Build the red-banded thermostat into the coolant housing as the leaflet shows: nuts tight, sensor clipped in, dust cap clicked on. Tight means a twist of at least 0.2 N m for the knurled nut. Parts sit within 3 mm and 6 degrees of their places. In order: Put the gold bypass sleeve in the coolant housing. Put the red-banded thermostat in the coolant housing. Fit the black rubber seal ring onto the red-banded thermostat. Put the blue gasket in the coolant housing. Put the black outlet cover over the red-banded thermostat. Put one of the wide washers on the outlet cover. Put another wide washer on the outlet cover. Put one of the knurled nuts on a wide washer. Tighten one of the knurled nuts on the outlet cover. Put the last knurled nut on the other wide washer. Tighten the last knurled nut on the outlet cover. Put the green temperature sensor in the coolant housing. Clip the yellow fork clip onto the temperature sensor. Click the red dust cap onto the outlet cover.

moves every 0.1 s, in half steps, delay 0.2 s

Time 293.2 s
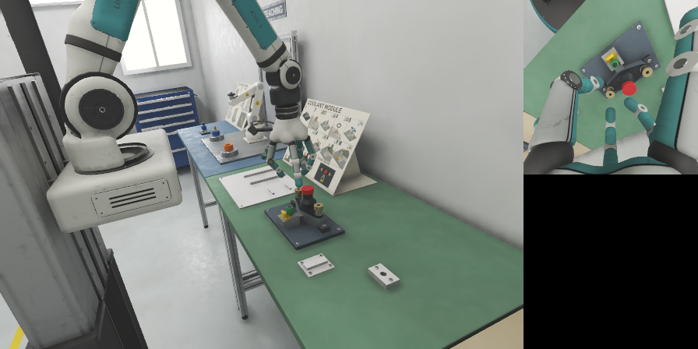C524 R511582441501600501593499537047t500468646i613463629m518525646r481525647l388463629e457439408

hold
R498498496
hold
hold
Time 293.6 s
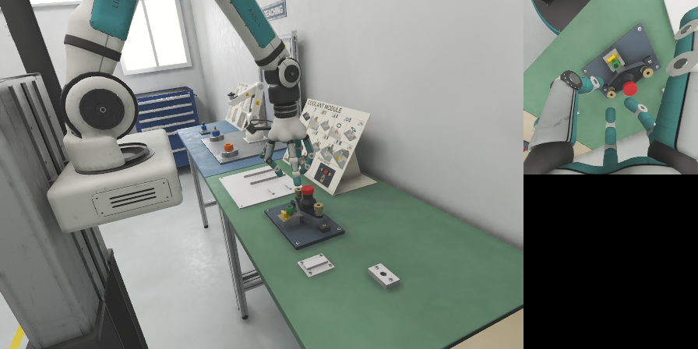C524 R511582441500600500593500537047t500468646i613463629m518525646r481525647l388463629e457439408

hold
hold
hold
hold
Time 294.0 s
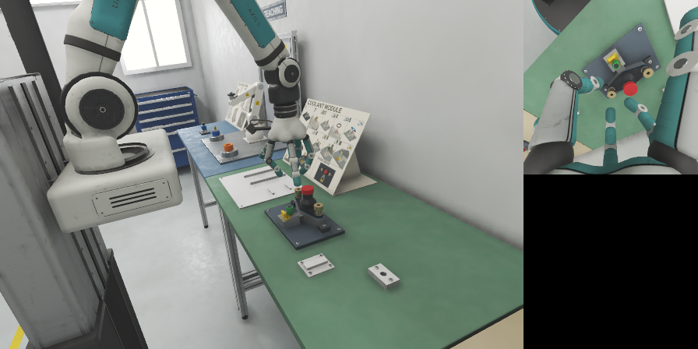C524 R511582441500600500593500537047t500468646i613463629m518525646r481525647l388463629e457439408

hold
hold
hold
hold
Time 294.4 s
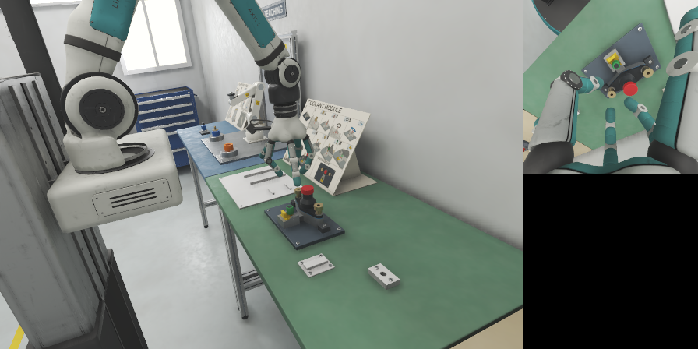C524 R511582441500600500593500537047t500468646i613463629m518525646r481525647l388463629e457439408

done
